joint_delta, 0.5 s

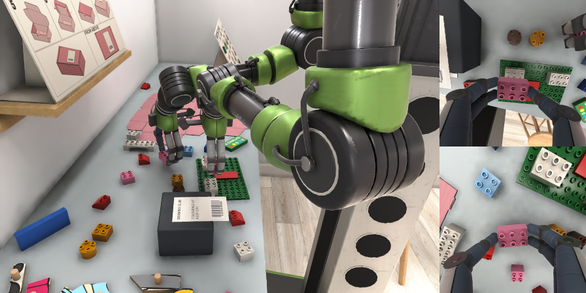R joints -31 -12 95 -40 -75 -98, 386 -120 796, 0 0 -100, -73 69 0, 45, tips 0 -31 145, 12 31 146, -12 30 146. L joints -55 -23 112 13 -51 159, 235 -36 844, 0 0 -100, 32 -95 0, 42, tips 0 29 145, 12 -29 146, -12 -30 146. Torso joints 729. Base. Camera 103 622 1281, 15 -85 -50, -98 -20 3

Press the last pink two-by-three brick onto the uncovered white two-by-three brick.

R501493553508465469484t500504499i500496499m500495499 L504511470513516480484t500474491i500522494m500523493
